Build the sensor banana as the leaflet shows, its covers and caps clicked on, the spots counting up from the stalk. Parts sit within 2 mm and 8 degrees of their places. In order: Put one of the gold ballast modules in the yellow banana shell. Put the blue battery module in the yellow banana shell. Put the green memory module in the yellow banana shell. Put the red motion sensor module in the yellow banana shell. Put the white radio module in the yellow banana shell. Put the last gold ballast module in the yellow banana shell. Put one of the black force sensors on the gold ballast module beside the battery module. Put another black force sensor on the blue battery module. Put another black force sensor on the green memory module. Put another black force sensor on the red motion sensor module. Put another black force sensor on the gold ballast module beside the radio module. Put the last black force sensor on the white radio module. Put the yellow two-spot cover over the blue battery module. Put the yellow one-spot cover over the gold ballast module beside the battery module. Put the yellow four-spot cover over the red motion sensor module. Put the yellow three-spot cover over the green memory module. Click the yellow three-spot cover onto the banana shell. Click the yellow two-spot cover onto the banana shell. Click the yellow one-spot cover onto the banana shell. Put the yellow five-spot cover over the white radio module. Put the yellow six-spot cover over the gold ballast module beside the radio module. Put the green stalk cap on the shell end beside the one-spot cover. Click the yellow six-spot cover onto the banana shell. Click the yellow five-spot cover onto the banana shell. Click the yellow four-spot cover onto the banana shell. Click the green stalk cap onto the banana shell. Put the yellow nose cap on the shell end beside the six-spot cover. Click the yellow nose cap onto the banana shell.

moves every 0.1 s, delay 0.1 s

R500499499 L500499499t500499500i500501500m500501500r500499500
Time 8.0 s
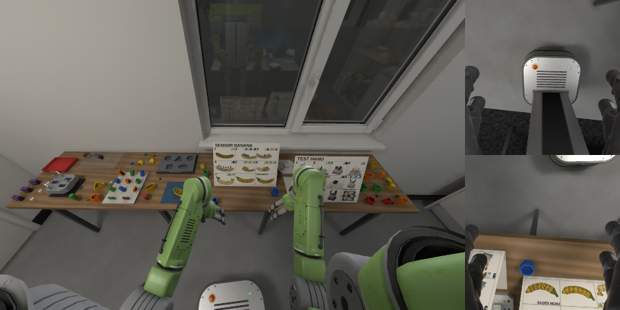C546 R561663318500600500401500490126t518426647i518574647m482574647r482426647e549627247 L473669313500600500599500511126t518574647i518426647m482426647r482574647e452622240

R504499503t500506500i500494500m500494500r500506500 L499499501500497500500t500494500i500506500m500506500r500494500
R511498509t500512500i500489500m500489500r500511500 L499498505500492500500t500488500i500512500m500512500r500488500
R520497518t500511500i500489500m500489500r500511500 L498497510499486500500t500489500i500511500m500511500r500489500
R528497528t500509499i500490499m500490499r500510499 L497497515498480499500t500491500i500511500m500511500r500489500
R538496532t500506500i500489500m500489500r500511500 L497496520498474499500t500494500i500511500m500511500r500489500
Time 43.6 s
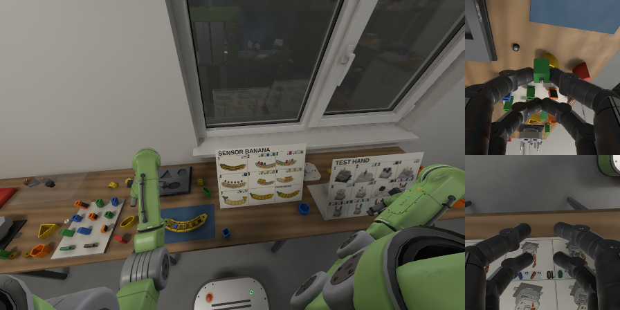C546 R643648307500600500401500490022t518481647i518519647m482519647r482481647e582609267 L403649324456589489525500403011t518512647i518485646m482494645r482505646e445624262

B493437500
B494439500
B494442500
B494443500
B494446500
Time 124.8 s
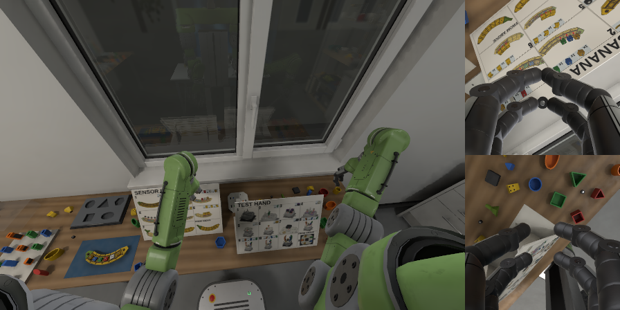C546 R622641341500600500568500426023t518480647i518520647m482520647r482480647e578603282 L448646337486597520417477551000t519505646i518492646m482488646r482513647e452619255

L441505518495510502500
L440510506495510503500
L440515494495510503500
L441518485495510503500
L443519480494510504500
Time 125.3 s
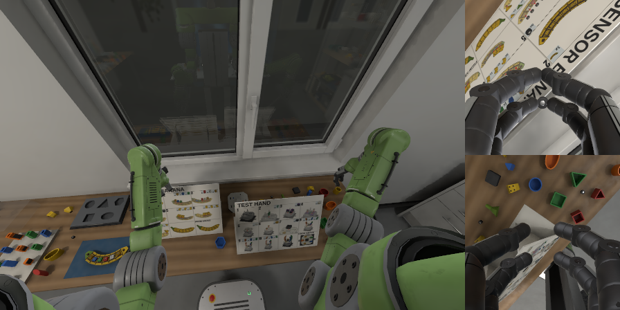C546 R622641340500600500568500426023t518480647i518520647m482520647r482480647e578603282 L415653338486598512429481568000t519505646i518492646m482488646r482513647e443618261

L445521478494510504500
L446521476494510504500
L447523473494510505500
L449523472494511505500e491504492
L451524469494512506500e492505491
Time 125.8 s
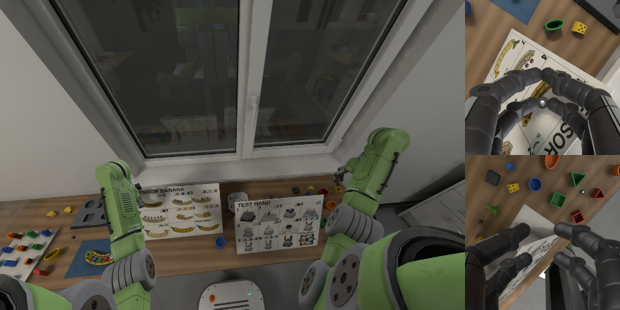C546 R622641340500600500568500426023t518480647i518520647m482520647r482480647e578603282 L386665325481598504446486583000t519505646i518492646m482488646r482513647e436620257

L453524467494512506500t500498498e494507490
L455526465494512507500e495508490
L455527465494513507500t500498499i500503499
L456528466494513508500
L455529467494514509500
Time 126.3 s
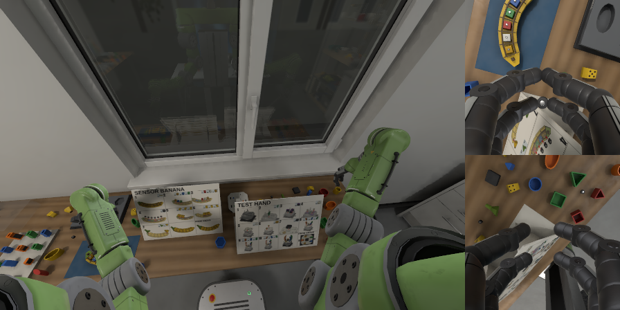C546 R622641341500600500568500426023t518480647i518520647m482520647r482480647e578603282 L361679306471596499468492594000t519505646i518492646m482488647r482513647e433624252

L454529470495514509500
L452530473495514509500
L452530475496515510500
L453531476496515510500
L460531480497513509500
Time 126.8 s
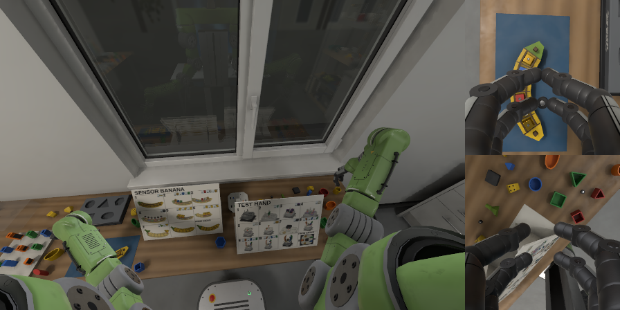C546 R622641341500600500568500426023t518480647i518520647m482520647r482480647e578603282 L334696291457590500496498600000t519505646i518492646m482488647r482513647e426629250

L469529485498510508500
L482525490499506505500
L493519496500503503500
L499511499
hold
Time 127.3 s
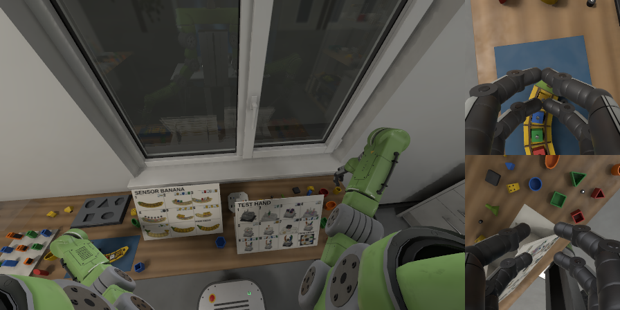C546 R622641341500600500568500426023t518480647i518520647m482520647r482480647e578603282 L325708287450587503506500600000t519505646i518492646m482493645r482508645e421631250

hold
Li500504499
hold
L500499500i500504498
L503492501500500498500
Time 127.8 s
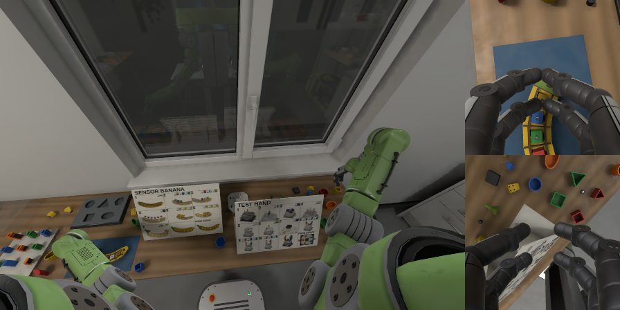C546 R622641341500600500568500426023t518480647i518520647m482520647r482480647e578603282 L325708287450587503506500600000t519505646i518492646m482493645r482508645e421631250

L507483502500500494500
L516476506499500486500t500501499i500500499m500498500r500502500
L525472509498500478500t500508500i500494500m500493501r500507501
L529473511498500474500t500513501i500489501m500489502r500510502
L529476512499500474500t500512501i500489501
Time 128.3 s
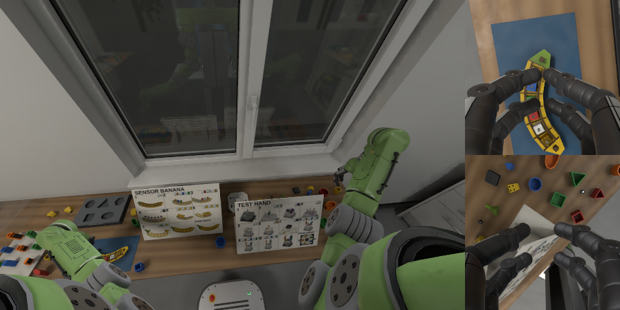C546 R622641341500600500568500426023t518480647i518520647m482520647r482480647e578603282 L335696291476597501506500600010t518513646i518487646m482487646r482514646e417624253

L523482510499500479500i500494501m500494501r500505501
L516488506499500485500t500502500
L509493503499499491500
L503496500
hold
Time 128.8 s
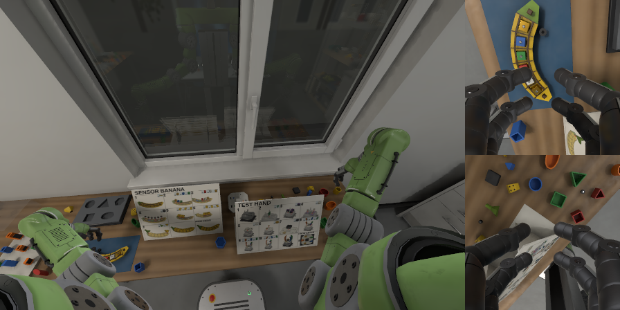C546 R622641340500600500568500426023t518480647i518520647m482520647r482480647e578603282 L344691294499600500505500600022t518519647i518481647m482481647r482519647e411618257

hold
hold
hold
B500501500
B499505500
B498510500
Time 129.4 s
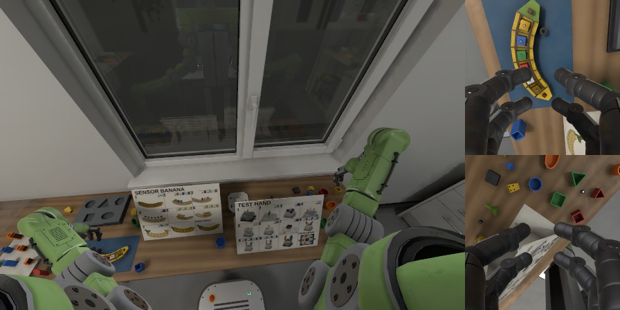C546 R622641340500600500568500426023t518480647i518520647m482520647r482480647e577603282 L343690294500600500505500600022t518519647i518481647m482481647r482519647e410617257

B498516500
B497522500
B496527500
B495532500
B495537500
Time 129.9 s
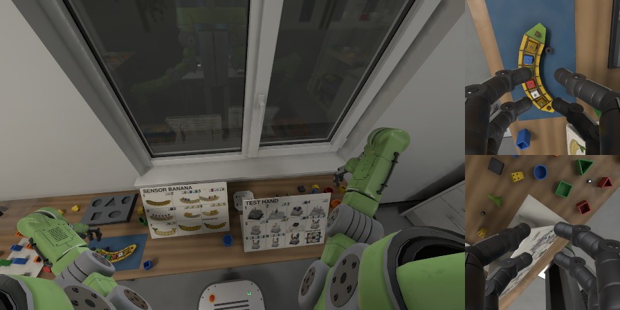C546 R622641340500600500568500426023t518480647i518520647m482520647r482480647e577603282 L343690294500600500505500600022t518519647i518481647m482481647r482519647e410617257

B494541500
B493545501
B493549501
B493553500
B492557500
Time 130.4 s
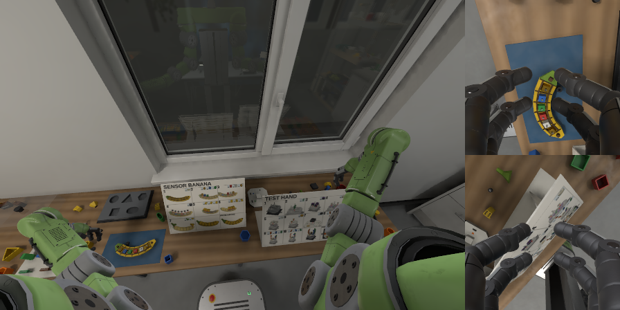C546 R622641340500600500568501426023t518480647i518520647m482520647r482480647e577603282 L343690294499600500505500600022t518519647i518481647m482481647r482519647e410617257

B491559500
B491561500
B491563500
B490565501
B490565501
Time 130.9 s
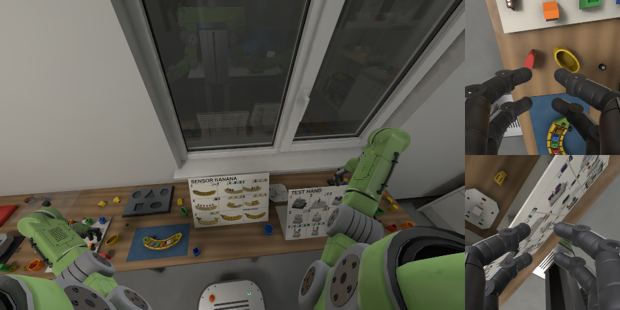C546 R622641340500600500568500426023t518480647i518520647m482520647r482480647e578603282 L344691294500600500505500600022t518519647i518481647m482481647r482519647e410617257

B490565500
B491565500
B491564500
B491563500
B491561500
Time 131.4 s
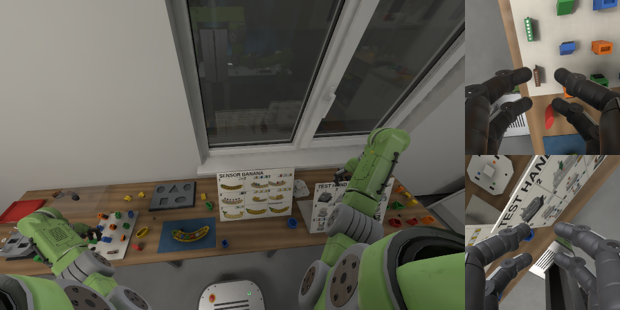C546 R622641341500600500568500426023t518480647i518520647m482520647r482480647e578603282 L344691294500600500505500600022t518519647i518481647m482481647r482519647e411617257

B491560500
B491557500
B492554501
B493550501
B493547500
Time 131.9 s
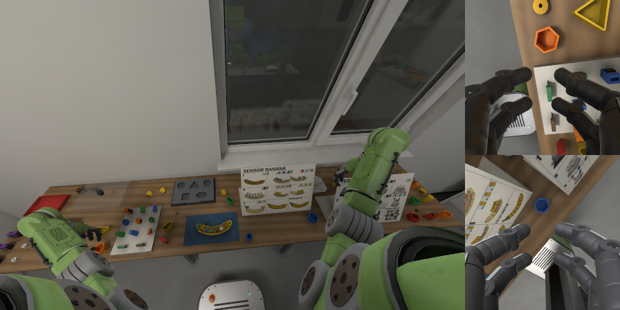C546 R623641341500600500568500426023t518480647i518520647m482520647r482480647e579603283 L344691295500600500505500600022t518519647i518481647m482481647r482519647e411617257

B494542500
B495538500
B495533500
B495528500
B497523500
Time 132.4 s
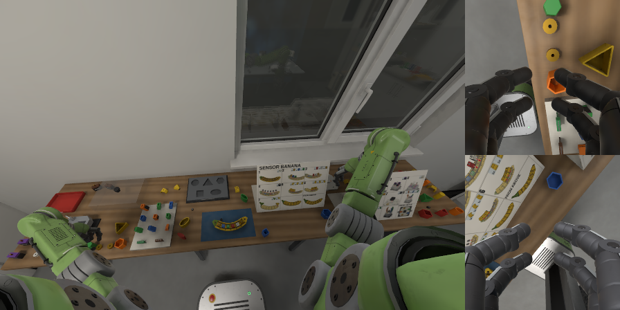C546 R623641341500600500568500426023t518480647i518520647m482520647r482480647e579603282 L344691294500600500505500600022t518519647i518481647m482481647r482519647e412617257

B498518500
B498512500
B499506500
hold
hold
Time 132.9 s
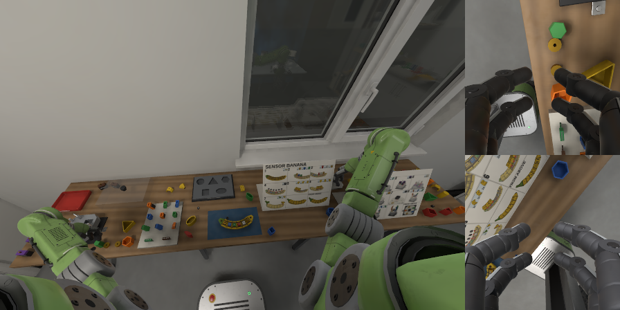C546 R623641341500600500568500426023t518480647i518520647m482520647r482480647e579603282 L344691295500600500505500600022t518519647i518481647m482481647r482519647e412617257

hold
hold
hold
hold
R491503499500499500500t500501500i500499500m500498500r500501500
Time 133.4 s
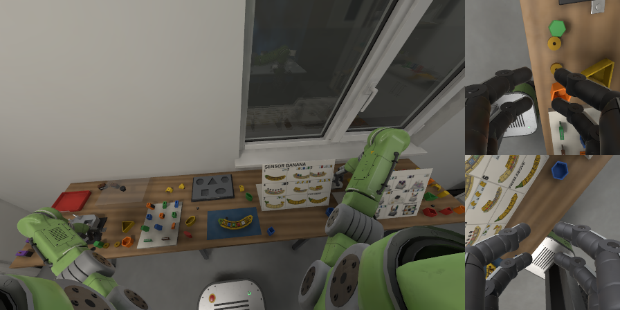C546 R622641341500600500568500426023t518480647i518520647m482520647r482480647e578603282 L344691294500600500505500600022t518519647i518481647m482481647r482519647e411617257

R482509500500497500500e488504494
R472514500500496500500m500499500
R462519501501495500500r500501500
R453524502501493499500
R448525504501492499500
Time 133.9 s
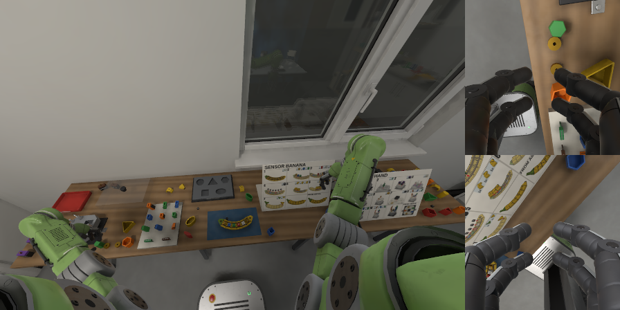C546 R605651342501600501574500433022t518481647i518519647m482519647r482481647e568611277 L344692294500600500505500600022t518519647i518481647m482481647r482519647e410618257

R446526506500492500500
R446527507500493500500
R447528508501493500500
R447527508501492501500
R446526507501492501500
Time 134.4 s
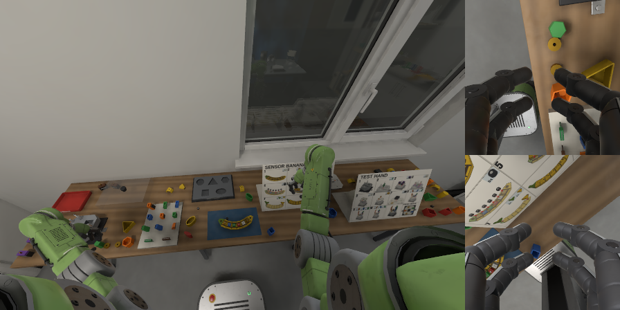C546 R575666346502600502583499444022t518481647i518519647m482519647r482482647e556622272 L344692294500600500505500600022t518519647i518481647m482481647r482519647e411618257

R446526506501493500500
R446525504501493500500
R445524501502493501500
R445525498502493501500
R446525495501493501500
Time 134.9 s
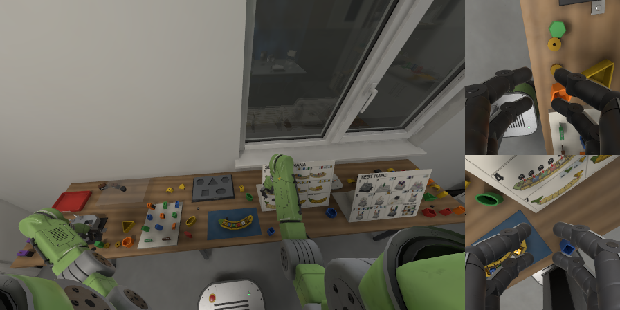C546 R544680348503600504590499456022t518481647i518519647m482519647r482482647e548629269 L344692294500600500505500600022t518519647i518481647m482481647r482519647e411618257

R446525492501492501500
R446525492501492501500
R447526492501493501500
R447526492502493501500
R447526492502492500500
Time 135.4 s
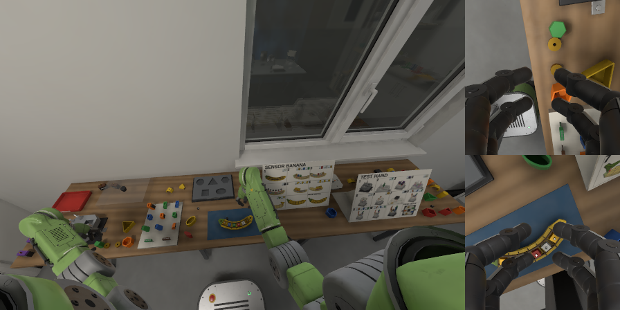C546 R514694344502600505595499469022t518481647i518519647m482519647r482482647e541634268 L344692294500600500505500600022t518519647i518481647m482481647r482519647e411618257

R449526492501492501500
R457528493501493501500
R469529495501495501500
R483525497
R494519499
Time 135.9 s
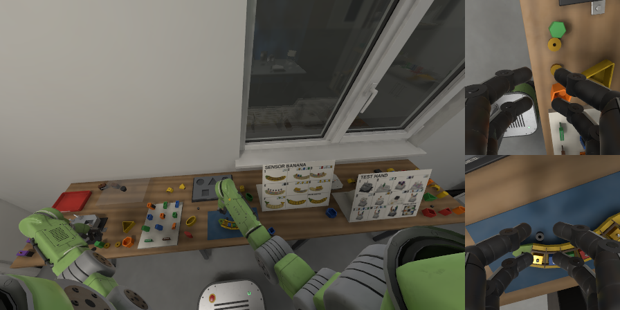C546 R494710340503600506598499480022t518481647i518519647m482519647r482482647e533635271 L344692294500600500505500600022t518519647i518481647m482481647r482519647e411618257

R500510500
hold
hold
hold
hold
hold
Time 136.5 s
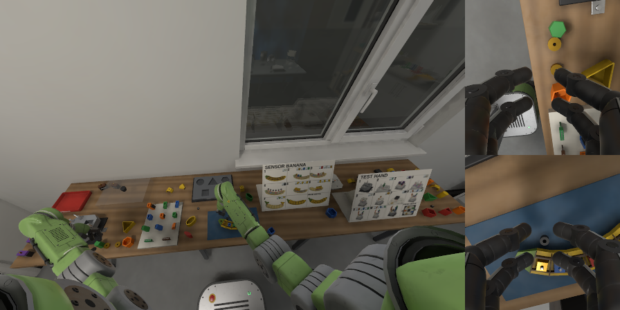C546 R493712341502600507598500479022t518481647i518519647m482519647r482482647e533636272 L344692294500600500505500600022t518519647i518481647m482481647r482519647e411618257

R502500500
hold
hold
R502499499
hold
hold
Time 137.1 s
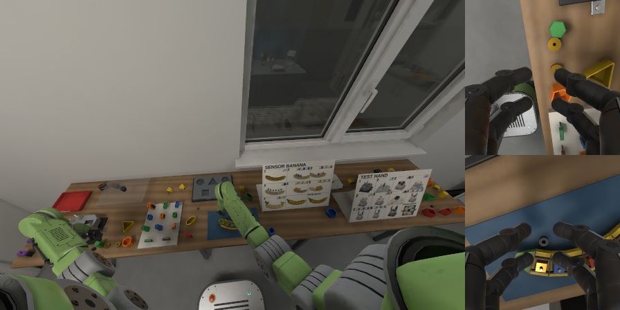C546 R494713341502600507598500479022t518481647i518519647m482519647r482482647e533636272 L344692294500600500505500600022t518519647i518481647m482481647r482519647e411618257

R501506500501497500500e500507500 Le500506500
R501513500501495500500
R501516499500496500500
R501515500
R502516499500499501500
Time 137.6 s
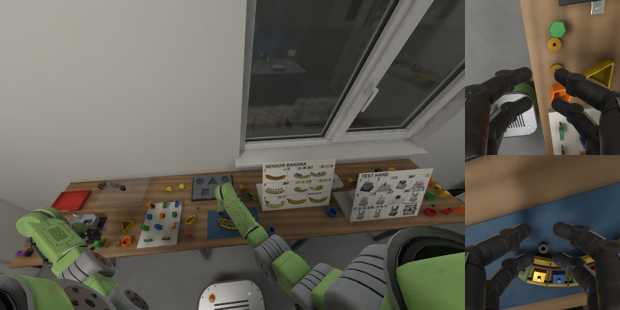C546 R494718341502600507599499485022t518481647i518519647m482519647r482482647e532636273 L344690294500600500505500600022t518519647i518481647m482481647r482519647e411618257

R501513499
R501507498
hold
hold
hold
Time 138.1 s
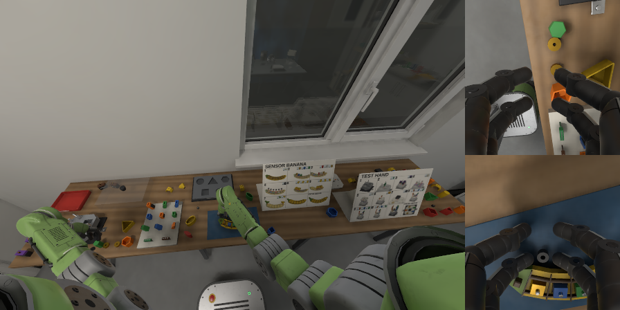C546 R494721341501600507599500485022t518481647i518519647m482519647r482482647e532637273 L344690294500600500505500600022t518519647i518481647m482481647r482519647e411618257

Rt500503500i500496500m500496500r500503500
Rt500505500i500494500m500494500r500505500
Rt500505500i500494500r500505500
Rt500505500i500494500m500494500r500505500
Rt500505500i500494500m500494500r500505500
Rt500505500i500494500m500499500r500501500
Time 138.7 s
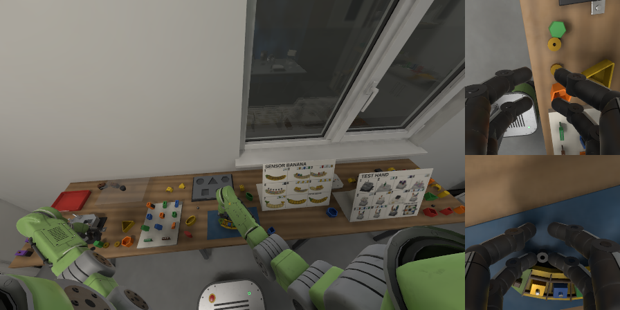C546 R494721341501600507599500485008t518488647i518512647m482513647r482486647e532637273 L344690294500600500505500600022t518519647i518481647m482481647r482519647e411618257

Rt500505500i500494499
Rt500505500i500495499
R501500500t500502499i500496498m500492497r500507498
Rt500504497i500491496m500487495r500512496
Rt500501498i500495497m500492497r500508497
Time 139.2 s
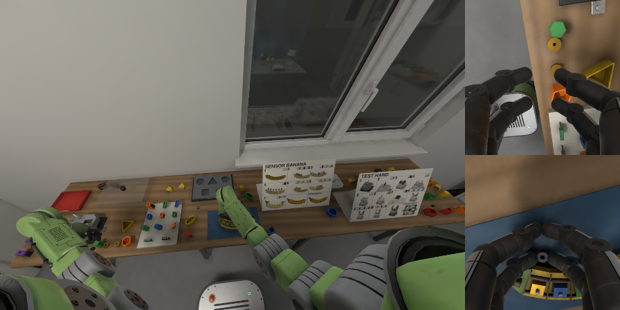C546 R494721341501600507599500485000t518493647i518506647m482512647r482487647e532636273 L344690294500600500505500600022t518519647i518481647m482481647r482519647e411618257

Ri500496498
Rt500502499
hold
Rm500494498r500506498
hold
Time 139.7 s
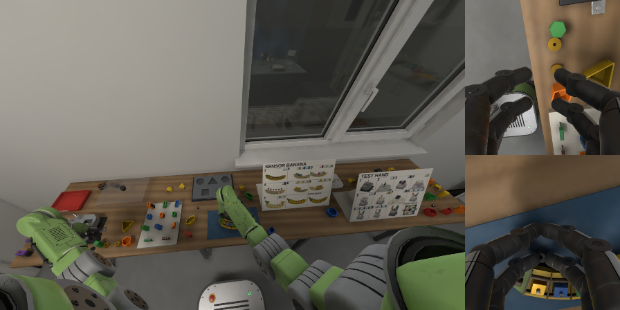C546 R494721341500600507599501485000t518492646i518505646m482509646r482490646e532636273 L344690295500600500505500600022t518519647i518481647m482481647r482519647e411618257

hold
hold
hold
hold
hold
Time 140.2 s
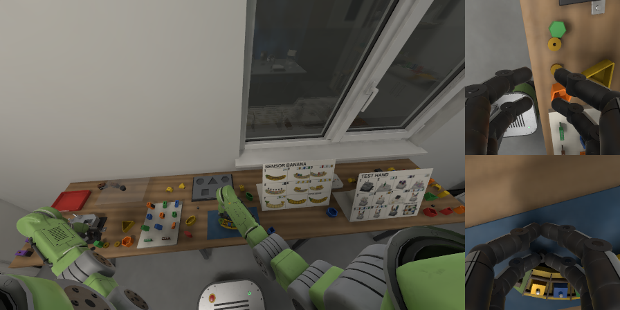C546 R494721341501600507599501485000t518492646i518505646m482509646r482490646e532636273 L344690295500600500505500600022t518519647i518481647m482481647r482519647e411618257

hold
hold
hold
hold
hold
R501498499t500501499i500499499m500497499r500503499
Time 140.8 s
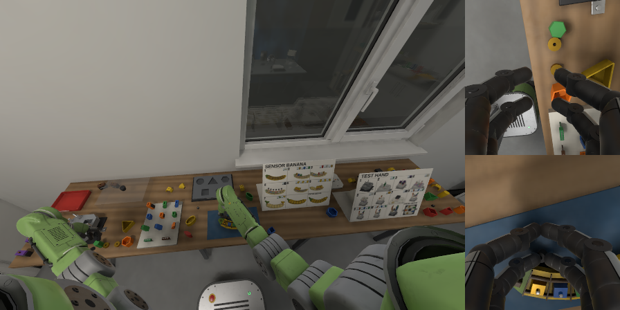C546 R494721341501600507599500485000t518492646i518505646m482509646r482490646e532636273 L344690294500600500505500600022t518519647i518481647m482481647r482519647e411618257

R501495499t500495500i500506500m500503500r500497500
R501491499t500489501i500513501m500510501r500491501
R501489499t500487501i500515501m500512501r500489501
R501490498
R501490499m500505500r500496500
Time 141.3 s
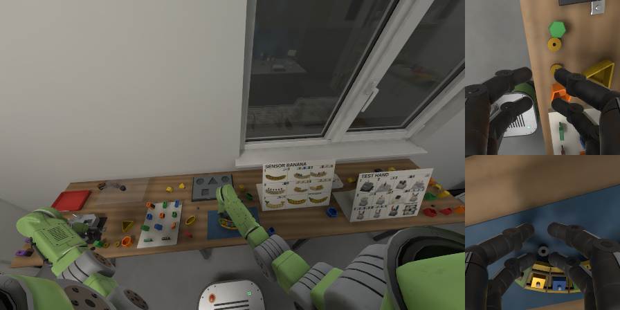C546 R494717341501600507599500485021t518480647i518518647m482518647r482481647e533636272 L344690294500600500505500600022t518519647i518481647m482481647r482519647e411618257

R501494500t500499500
hold
hold
hold
hold
